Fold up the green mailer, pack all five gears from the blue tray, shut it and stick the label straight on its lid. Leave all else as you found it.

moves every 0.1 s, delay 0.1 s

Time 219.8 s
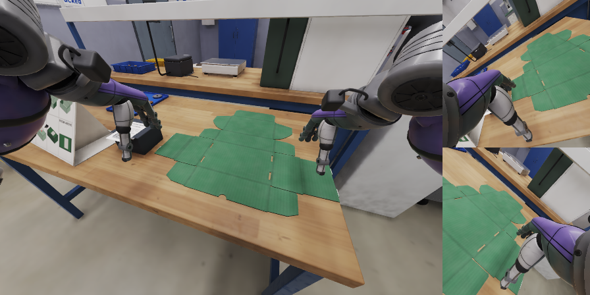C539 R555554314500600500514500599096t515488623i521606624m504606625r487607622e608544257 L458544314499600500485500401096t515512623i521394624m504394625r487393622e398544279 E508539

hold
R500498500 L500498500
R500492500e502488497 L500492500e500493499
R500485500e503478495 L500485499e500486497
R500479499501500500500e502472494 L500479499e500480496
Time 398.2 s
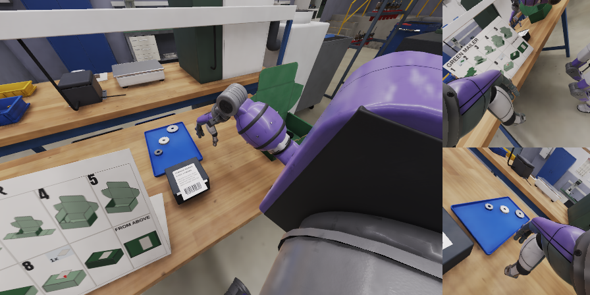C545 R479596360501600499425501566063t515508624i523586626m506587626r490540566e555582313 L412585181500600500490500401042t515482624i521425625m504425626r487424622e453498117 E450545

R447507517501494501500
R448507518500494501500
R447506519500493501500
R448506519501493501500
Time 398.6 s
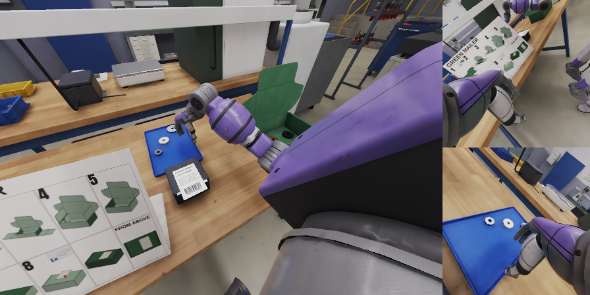C545 R457599368501600499419501559063t515508624i523586626m506587626r490540566e535579319 L412585181500600500490500401042t515482624i521425625m504425626r487424622e453498117 E450545

R448507519501493501500
R448507519501493501500
R451506519501494501500
R470504511501496501500
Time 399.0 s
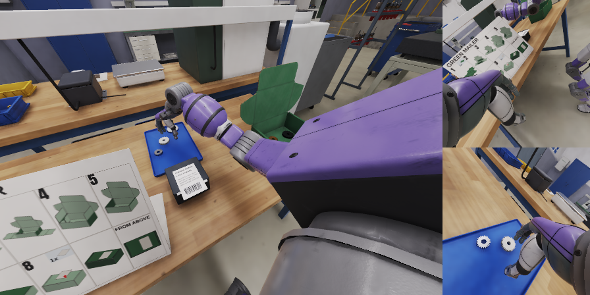C545 R436602376501600499414501551063t515508624i523586626m506587626r490540566e514571321 L412585181500600500490500401042t515482624i521425625m504425626r487424622e453498117 E450545

R489502504
hold
hold
hold
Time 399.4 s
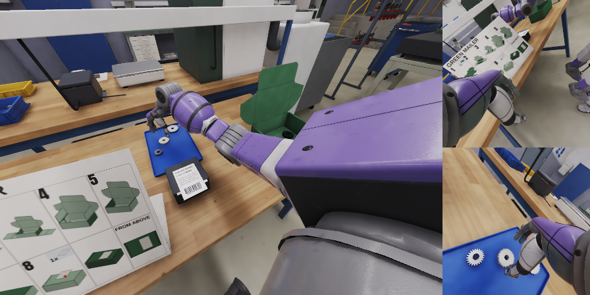C545 R433602377500600500413500550064t515508624i523586626m506587626r490540566e511569321 L412585181500600500490500401042t515482624i521425625m504425626r487424622e453498117 E450545

hold
hold
R500501501
hold
R499500500
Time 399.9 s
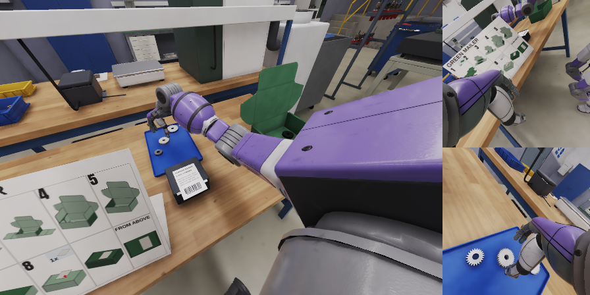C545 R433603377500600500413500550064t515508624i523586626m506587626r490540566e511569321 L412585181500600500490500401042t515482624i521425625m504425626r487424622e453498117 E450545

hold
hold
R499515500t500503500m500499500
R499528499t500507500i500498500m500496499r500500499
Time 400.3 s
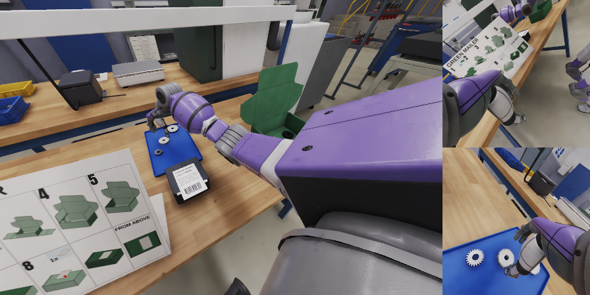C545 R433604377500600500413500550063t515508624i523586626m506586626r490540566e511570321 L412585181500600500490500401042t515482624i521425625m504425626r487424622e453498117 E450545

R499530499t500501500i500499500m500499500r500500501
R500519500500500500500t500498500r500500501
R500514500
R500509500
